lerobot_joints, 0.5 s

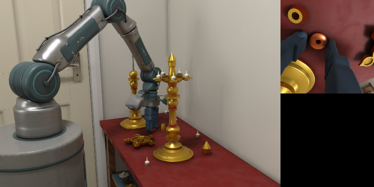R joints -25 51 96 -3 40 -102, 533 230 22, -9 -8 -99, -77 -63 12, 39. Torso joints 127. Base. Camera -44 -1100 520, 36 90 -22, 92 -38 -3
{"j1.pos": -25.3, "j2.pos": 50.7, "j3.pos": 95.7, "j4.pos": -2.5, "j5.pos": 40.3, "j6.pos": -102.2, "grip.pos": 44, "t1.pos": 127.2, "forward.pos": 0.0, "left.pos": 0.0, "turn_left.pos": 0.0}

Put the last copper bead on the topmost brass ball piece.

{"j1.pos": -25.3, "j2.pos": 51.8, "j3.pos": 95.2, "j4.pos": -2.6, "j5.pos": 39.7, "j6.pos": -102.2, "grip.pos": 26, "t1.pos": 127.2, "forward.pos": 0.2, "left.pos": -0.1, "turn_left.pos": 0.0}
